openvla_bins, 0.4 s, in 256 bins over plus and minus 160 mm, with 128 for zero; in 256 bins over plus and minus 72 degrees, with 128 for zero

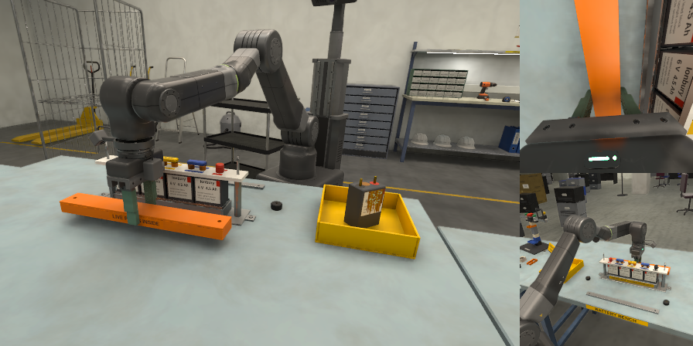R -237 79 594, -3 94 33, 25 -32 91, 48. Base. Camera 321, 3 -94 -33

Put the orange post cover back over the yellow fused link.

133 58 112 128 128 128 87 128 128 128
